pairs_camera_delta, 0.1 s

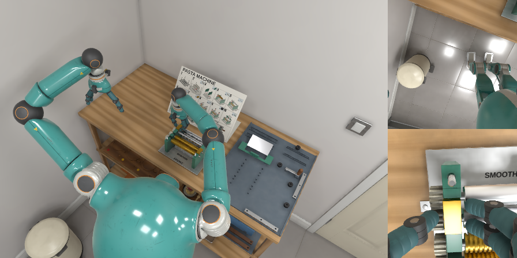R -80 -16 1459, -4 62 78, 83 45 -32, 26, tips 0 -22 145, 12 20 147, -12 21 147. L -375 -103 1137, -6 63 77, 95 27 -14, 126, tips 0 75 145, 12 -74 147, -12 -74 147. Base. Camera 1249, 6 -63 -78

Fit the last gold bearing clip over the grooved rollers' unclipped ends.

R: position x=+2 y=-12 z=-16 grip=+1 thumb thumb_x=+0 thumb_y=+0 thumb_z=+0 middle middle_x=+0 middle_y=-1 middle_z=+0 | L: position x=+0 y=+0 z=+0 | base forward=+0 left=+0 turn_left=+0.0
